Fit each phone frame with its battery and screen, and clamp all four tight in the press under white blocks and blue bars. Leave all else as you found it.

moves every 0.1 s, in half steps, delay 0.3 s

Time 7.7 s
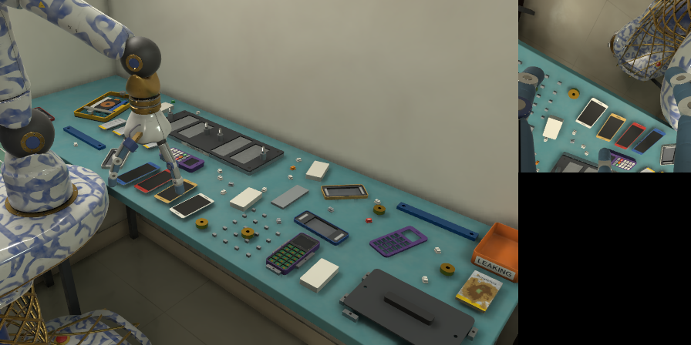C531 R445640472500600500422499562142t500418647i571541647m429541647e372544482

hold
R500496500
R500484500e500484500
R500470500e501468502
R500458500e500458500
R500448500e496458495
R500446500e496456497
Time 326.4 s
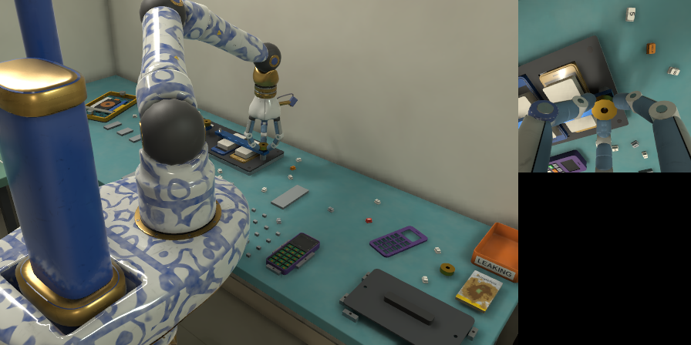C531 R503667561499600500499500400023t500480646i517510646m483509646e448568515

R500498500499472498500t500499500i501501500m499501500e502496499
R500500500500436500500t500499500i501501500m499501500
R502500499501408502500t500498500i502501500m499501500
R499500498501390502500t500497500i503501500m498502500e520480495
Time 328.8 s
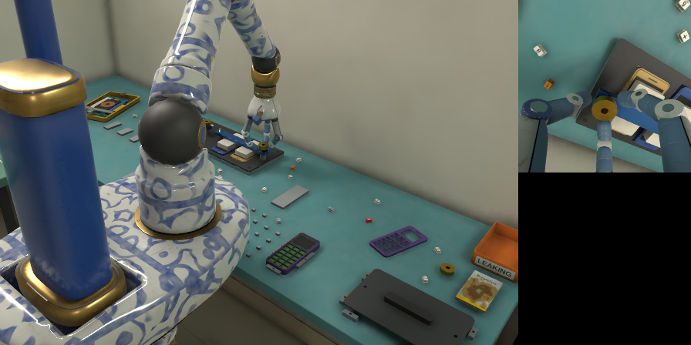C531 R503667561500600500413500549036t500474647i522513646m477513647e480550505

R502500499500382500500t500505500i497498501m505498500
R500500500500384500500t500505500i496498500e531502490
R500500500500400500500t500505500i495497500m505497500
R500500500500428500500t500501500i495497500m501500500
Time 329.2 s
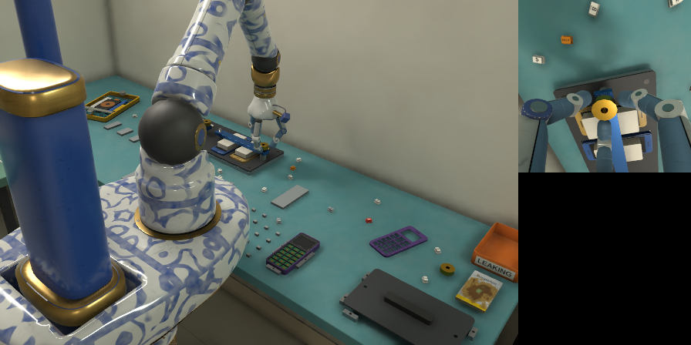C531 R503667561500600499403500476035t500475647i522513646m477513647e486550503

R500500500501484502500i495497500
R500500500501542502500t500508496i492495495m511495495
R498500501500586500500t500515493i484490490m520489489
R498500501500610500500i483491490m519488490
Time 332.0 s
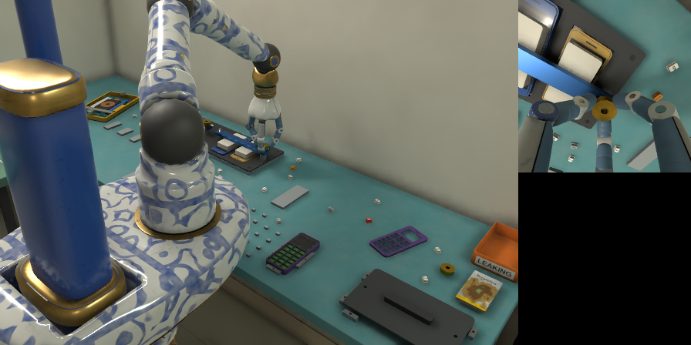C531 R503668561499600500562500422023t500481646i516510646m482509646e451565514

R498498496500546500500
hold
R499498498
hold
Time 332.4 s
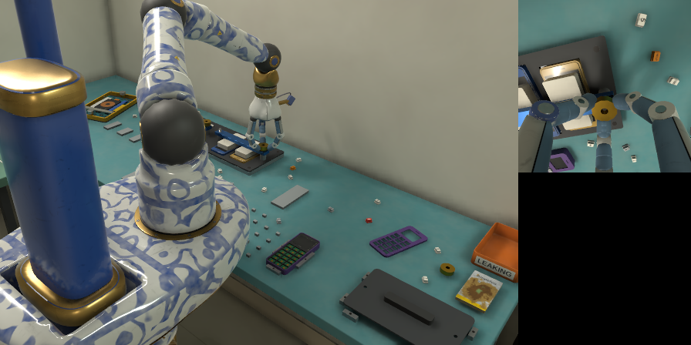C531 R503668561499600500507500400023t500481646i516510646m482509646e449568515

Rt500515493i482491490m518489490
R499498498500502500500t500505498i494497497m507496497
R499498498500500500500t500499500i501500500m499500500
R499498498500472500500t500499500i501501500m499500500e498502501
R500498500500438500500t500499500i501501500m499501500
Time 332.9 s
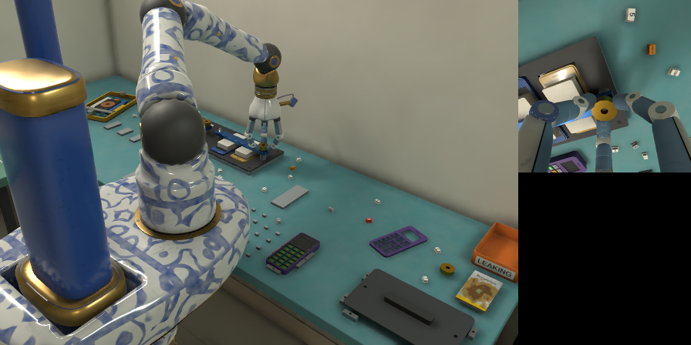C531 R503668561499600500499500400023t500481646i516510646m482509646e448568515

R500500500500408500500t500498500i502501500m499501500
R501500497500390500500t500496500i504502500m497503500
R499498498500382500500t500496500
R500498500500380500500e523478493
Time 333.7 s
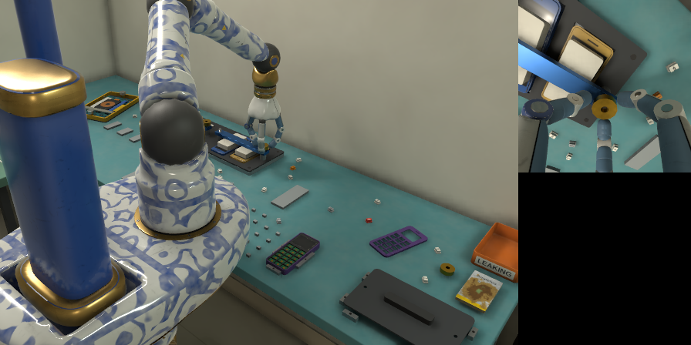C531 R503668561500600499591500458036t500474647i522513646m477513647e455561513

R500498500500382500500
R502500499500382500500
R500500500501382502500e531482490
R499500498501382502500
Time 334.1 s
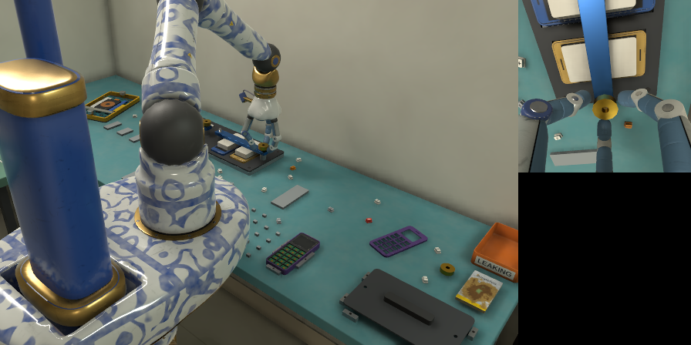C531 R503668561500600499590500543037t500473647i523513646m477513647e461557511

R500498500500382500500
R500498500500380500500
R500498500500382500500
R500500500500382500500e531492492
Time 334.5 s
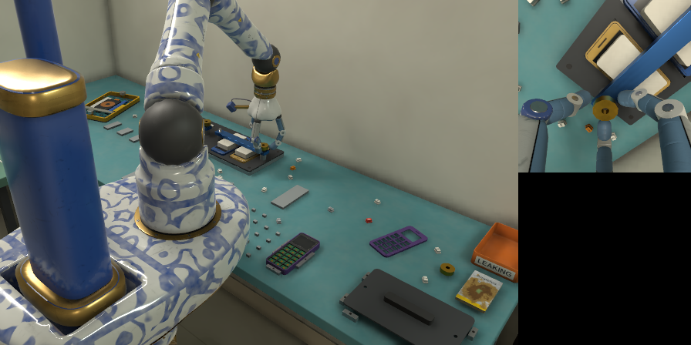C531 R503668561500600500536500593037t500473647i523513646m477513647e466554509

R500500500500382500500
R500500500500380500500
R500498500500380500500
R500498500500382500500
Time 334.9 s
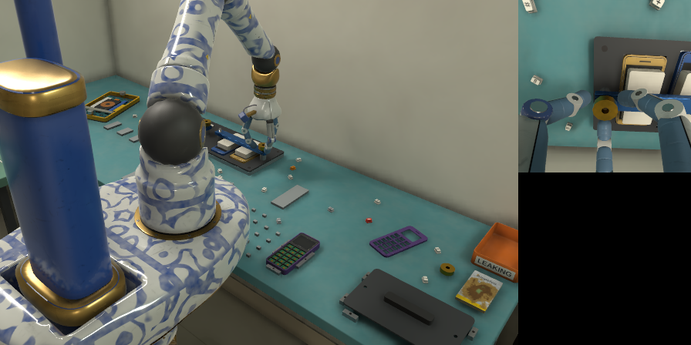C531 R503668561500600500442500582037t500473647i523513646m477513647e475551507

R500500500500384500500e531498492
R502500499500382500500t500504499i498499500m503499499
R500500500500380500500t500506499i496498500m505497499
R500500500500384500500t500506500m505498500
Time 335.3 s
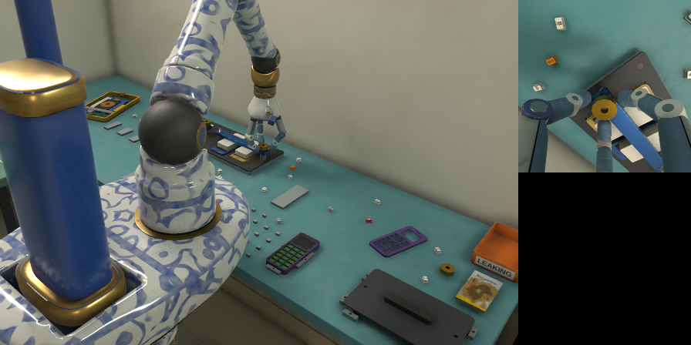C531 R503668561500600500402500519037t500473647i523513646m477513647e482550504

R500500500500402500500t500504500i496498500m504498500
R500500500500424500500t500499500i496498500m500501500e519504493
R500500500500456500500t500501500i500499500m501500500
Rt500511496i489493495m513493494
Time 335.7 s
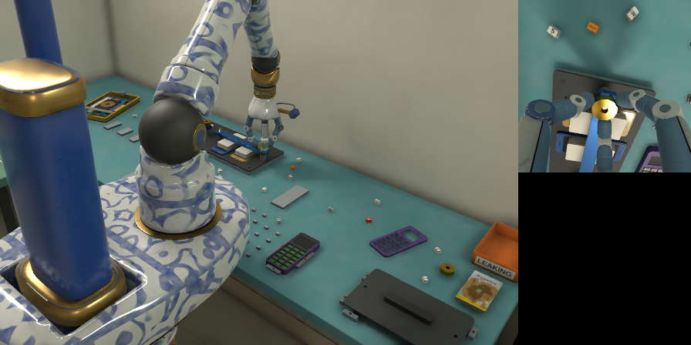C531 R503668561500600500422500437029t500478646i520512647m481511646e489550502

Rt500520490i478487486m524486486
hold
R499498498500502500500t500517491
R499498498500512500500
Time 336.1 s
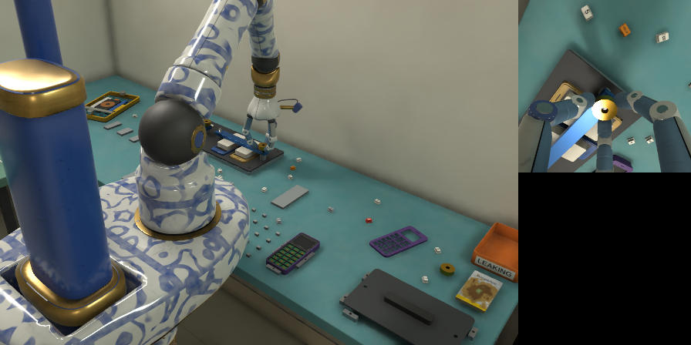C531 R503668561500600500450500414025t500480647i518511647m482511647e492551501

R499498498500528500500
R499498498500566500500
R499498498500602500500
R499498498500618500500t500518491i478488486m523486486
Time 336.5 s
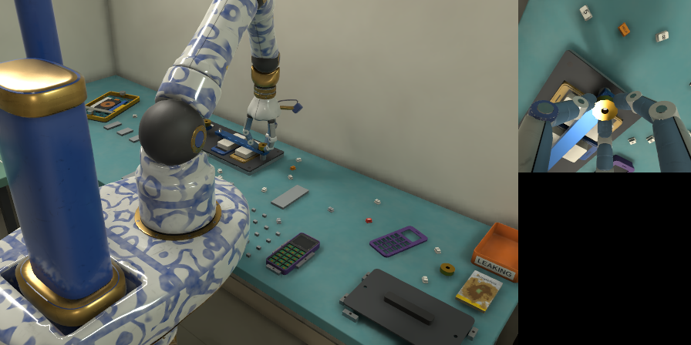C531 R503668561500600500447500415023t500481646i517510646m483510646e492551501

R499498498500620500500t500521489i475486484m525485483e460500515
R499498498500622500500t500523487i472485481m528483480
R499498498500620500500t500524487i471484480m529483479
R499498498498622501500
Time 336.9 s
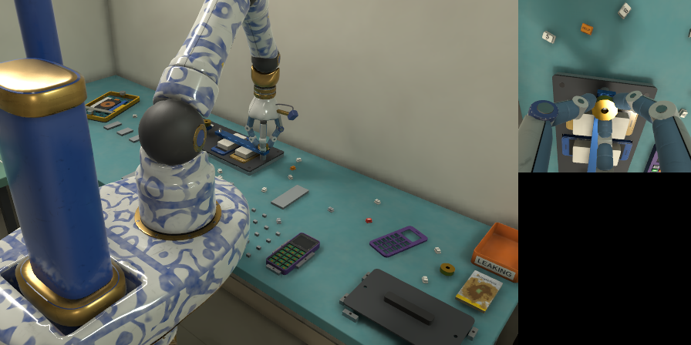C531 R503668561500600500407500464023t500481646i517510646m483510646e487550503

R500498500498620501500e460508513
R500498500500622500500
R499498498500622500500
R499498498500620500500
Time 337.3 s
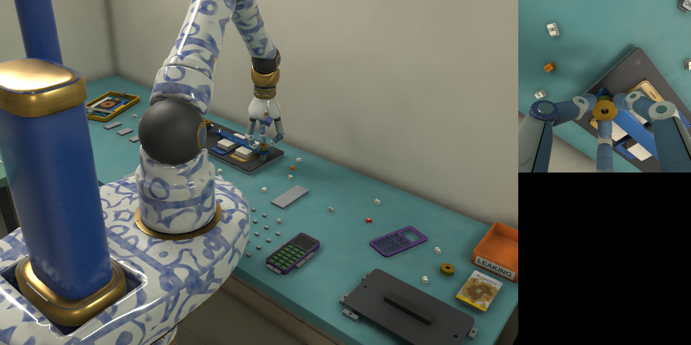C531 R503668561499600499420500559022t500481646i516510646m483510646e477551506

R499498498500620500500
R499498498499610498500e461514512
R500498500500600500500
R500498500500592500500
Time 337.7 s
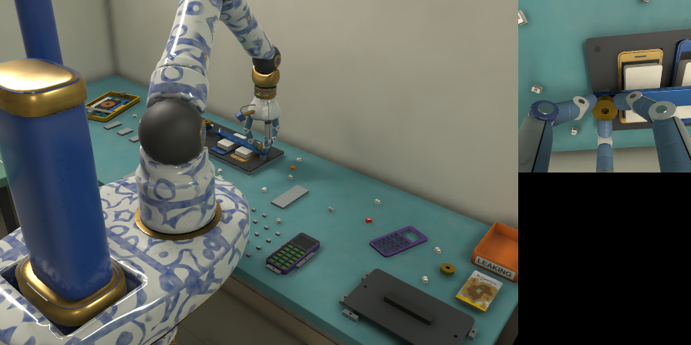C531 R503668561499600500496500600022t500481646i516510646m483510646e469553508

R500498500500584500500
R500498500500574500500t500518491i477488486m522485485
R500496500500566500500t500516492i478490488m520485488e477512507
R502498499500560500500t500519490i475489485m522483485
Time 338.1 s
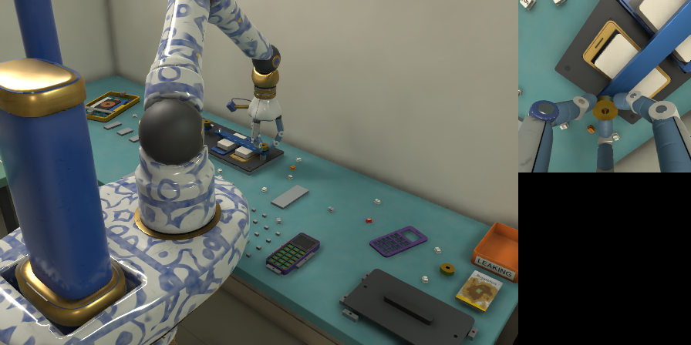C531 R503668561499600500563501577022t500482646i517509646m484511646e463556510

R500498500499554498500t500521488i470488481m524481482
R500498500499550498500t500524487i467488479m525479480
R501498502500546500500i466489478m524478480
R501496502500536500500m523476480
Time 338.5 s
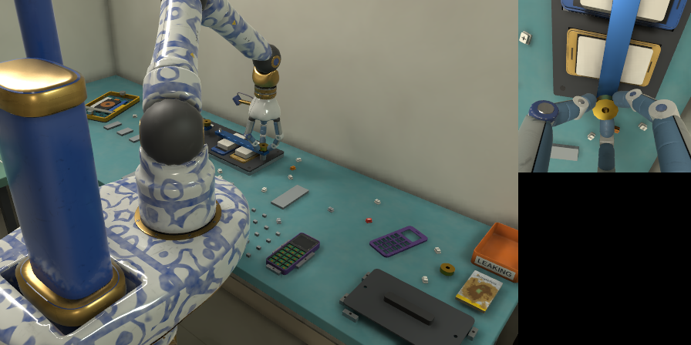C531 R503668561499600500591501540023t500481646i519508646m486512646e459558512

R502496499500524500500i466492479
R501496497500518500500t501524486i467494480m523473479
R501496497500516500500
R501496497500516500500t501524486i466496480m521471479
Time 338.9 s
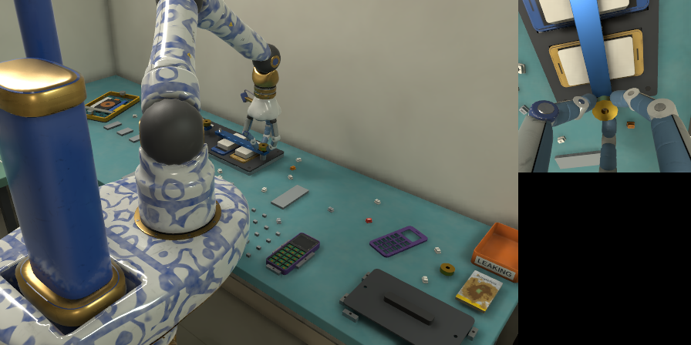C531 R503668561499600499599501514022t500481646i518505645m487515646e458559512

R501496497500516500500t501524487i466497480m521469479
R501496497499518498500t501524487i465498480m520468479
R501496497499518498500
R501496497500518500500t501524487i465500480m520467478
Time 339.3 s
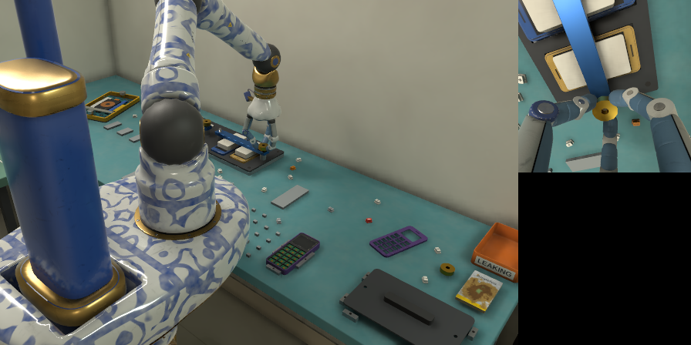C531 R503668561499600500600501501022t500482646i519504645m487516645e457560512

R499498498500500500500t501524486i465501480m520466477
Rt501524486m519465477
R501498497t501524486i465502480
Rt501523487m520464477
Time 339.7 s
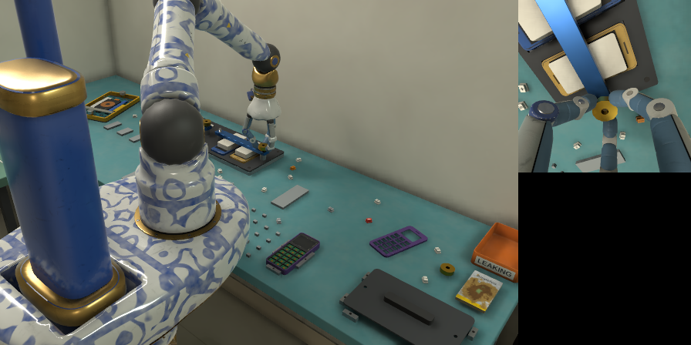C531 R503668561499600499600500491022t500482646i518504645m487516646e456560513

Rt501523487i465502481
R500498500500500500500t501524486i468498481m520464476
Rt501526486i484486489
R504500505t501525486i501480497m524490485
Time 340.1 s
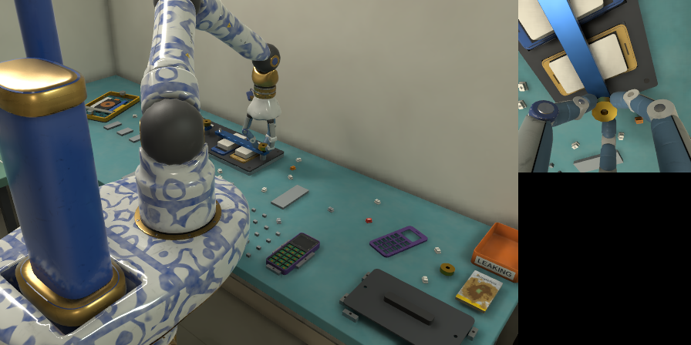C531 R503668561500600499600500495023t500481646i512514645m485514646e457560513

Rt500520489i505487502m522506492
Rt500520489i502491500
Rt500522487i496492496m524504489
Rt500524487i493490494m526501487
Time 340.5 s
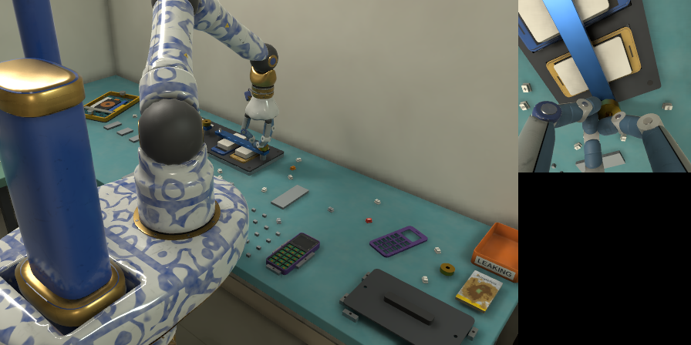C531 R502668561499600499600501495009t500487644i491502632m490488637e456560512

Rt500525487i492489494m527501487
R513500500t500523487i495491495m523501487
Rt500508494i508499503m511508496
Rt500490499i525509509m492518503
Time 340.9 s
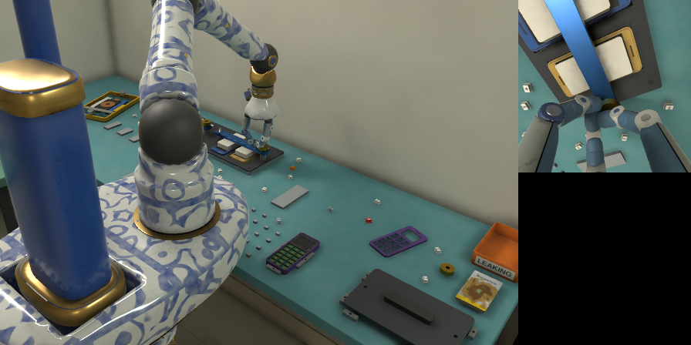C531 R501668561499600499600501495007t500488646i492502635m491489640e456560512

Rt500483501i531515511m482524506
Rt500482501i532515511m479528508
Rt500490501i531515510m481528508
Rt500498500i530515509m492516503
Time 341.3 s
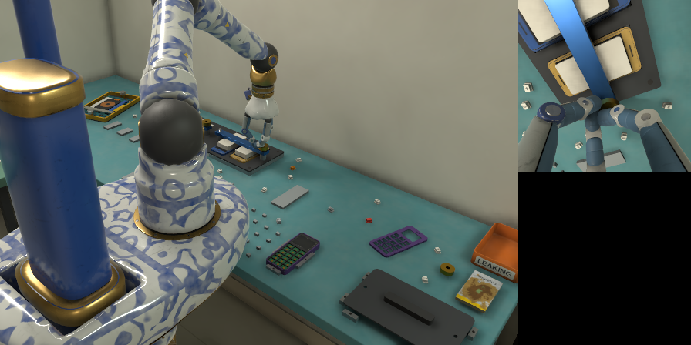C531 R502667561499600499600501495006t500486646i497502636m490489639e456560512

Ri530516509m501503500
Ri530517509m505497499
Rt500501499m505495499
R501492497500500500500t500502500i498500500m502497500
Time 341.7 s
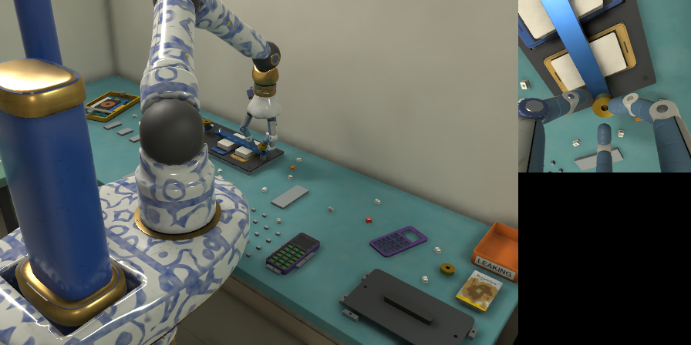C531 R503666561500600500600500494039t500470647i514508640m470519647e457559512

R501468493500498500500i488494498m502498500
R516456479500492500500i488494498m502498500
R543458451500484500500t500502500i497498499m501499500
R564468425500478500500t500507497i493496497m508496497
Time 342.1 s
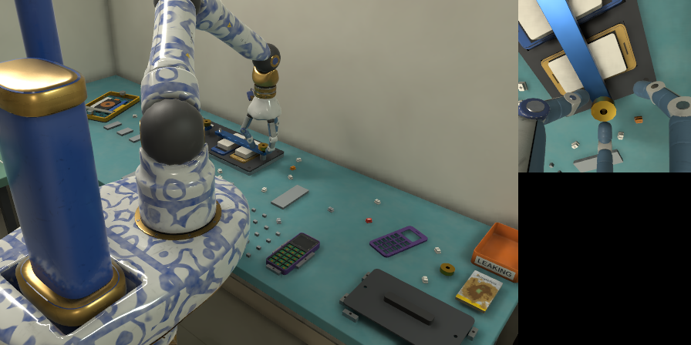C531 R503667561500600499600500494053t500471647i540522649m474515646e457560512

R572482414500474500500t500500499i498499499m501500500
R574494413498474501500t500498500i496498500e548470479
R574498413498476501500i498499501e549478481
R576498413500476500500i499500501
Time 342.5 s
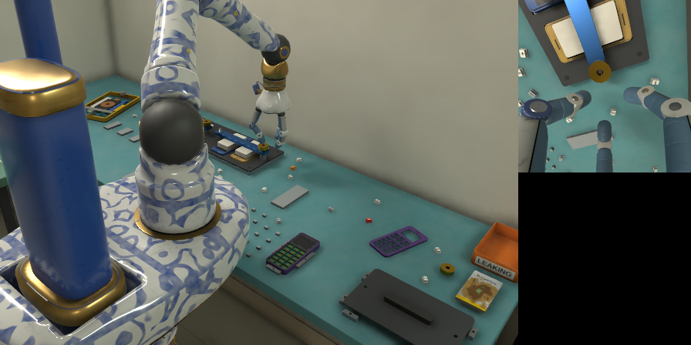C531 R513658550500600500600500507037t500476646i527515646m479512645e464548506

R576500413500474500500t500506498i494496497m508495497
R574500413499474498500t500500501i498499500m499500500
R575500415499476498500t500498501m498501501
R574500413498476501500
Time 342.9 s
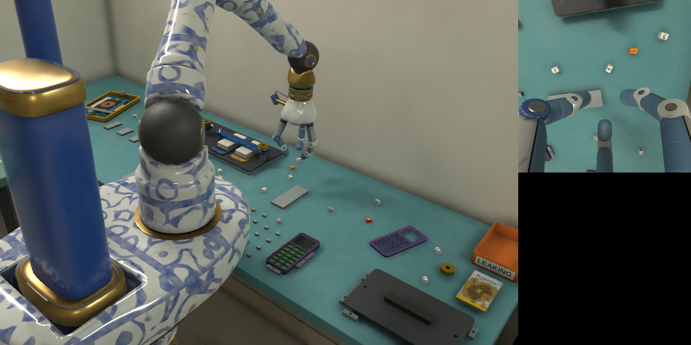C531 R529658531500600500597500525039t500473646i525514647m477513646e476543500

R574500413498474501500e559496474
R574500413500474500500e558498472
R574500413499474498500
R576498413499476498500
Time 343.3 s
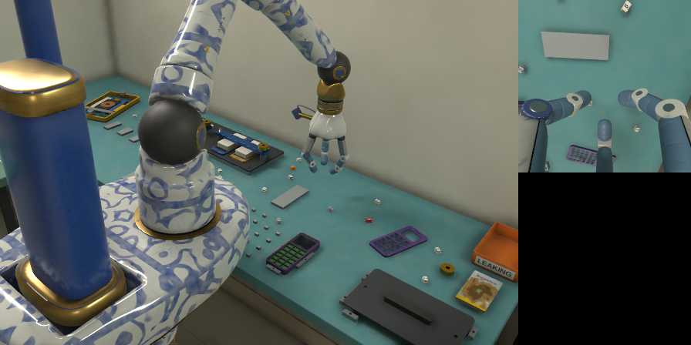C531 R545658513499600500590501543038t500473647i523513646m477513647e489541494

R576500413500476500500
R576500413500474500500
R574500413500474500500
R574498413499476498500e557516462
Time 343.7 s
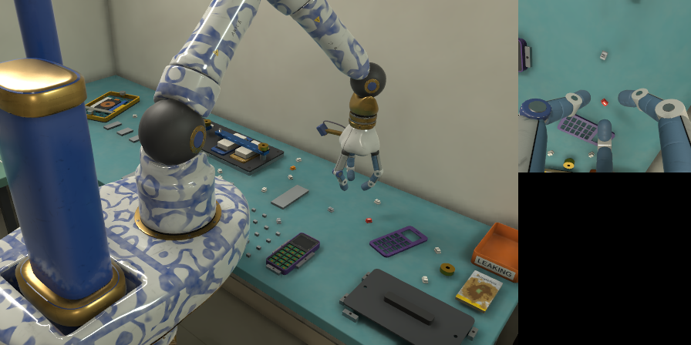C531 R561658494500600500581500559038t500473647i523513646m477513647e503541486

R574498413499476498500e557520462
R574500413500476500500e557524457
R576500413500474500500
R576508413499474498500
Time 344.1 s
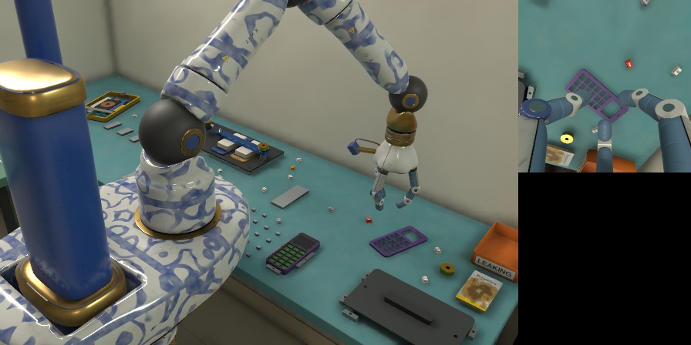C531 R575658478499600500570500571038t500473647i523513646m477513647e513543480

R570520415499476498500
R559538429500478500500
R541560451500482500500
R522568476501488497500
